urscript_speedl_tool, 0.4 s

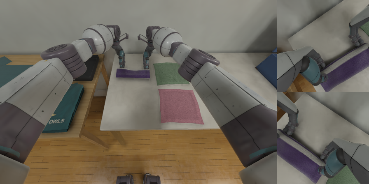R 67 572 668, -4 70 -72, -7 71 70, 29, tips 21 33 153, 30 83 155, 6 83 155. L -139 568 677, 4 70 -71, -7 -71 -70, 26, tips 21 -35 153, 30 -81 154, 6 -81 154. Base. Head 0 54. Camera 623, 0 81 58, 100 0 0

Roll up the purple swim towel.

speedl(in_tool([-0.023, 0.008, -0.026, -0.23, -0.02, -0.01]), a=5) # right
rq_move(180) # right
set_thumb([0.000, -0.008, 0.000]) # right
set_index([0.000, 0.005, 0.000]) # right
set_middle([0.000, 0.005, 0.000]) # right
speedl(in_tool([-0.023, -0.008, -0.026, 0.22, -0.02, 0.01]), a=5) # left
rq_move(188) # left
set_thumb([0.000, 0.006, 0.001]) # left
set_index([0.000, -0.005, 0.000]) # left
set_middle([0.000, -0.005, 0.000]) # left
set_base([0.000, 0.000, 0.000])
set_head([0.00, 0.00])
